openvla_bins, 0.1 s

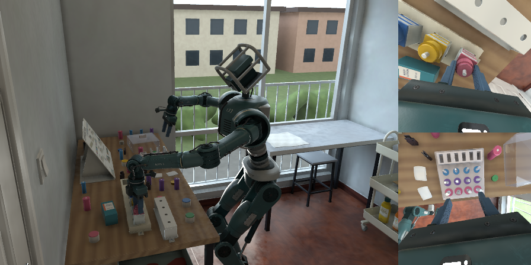R -208 0 2040, -27 91 32, -41 -41 81, 62. L -259 324 1402, -1 95 33, 55 28 -79, 38. Base. Camera 853, 1 -95 -32

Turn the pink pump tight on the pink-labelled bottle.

128 128 128 128 128 128 144 128 128 128 128 130 129 53 128 128 128
